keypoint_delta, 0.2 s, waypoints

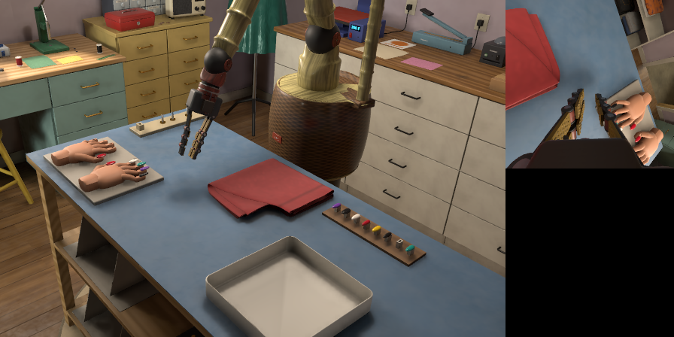R -169 732 1403, -30 90 -32, -87 -40 -28, 24. Camera 1661, 2 49 87, 100 -3 0

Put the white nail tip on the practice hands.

R552500479504501504513500487
